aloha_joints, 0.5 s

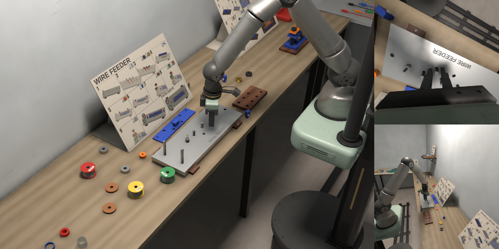R joints -28 34 14 112 -13 36 20, 412 297 53, 0 0 -100, -50 87 0, 20. Torso joints 501. Base. Camera -333 1532 1201, 44 -64 -63, -82 -57 0
[-0.481, 0.587, 0.239, 1.954, -0.226, 0.626, 0.345, 0.18, 0.501, 0.000, 0.000, 0.000]

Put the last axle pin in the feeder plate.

[-0.308, 0.532, 0.272, 1.913, -0.214, 0.665, 0.120, 0.23, 0.501, 0.000, 0.000, 0.000]
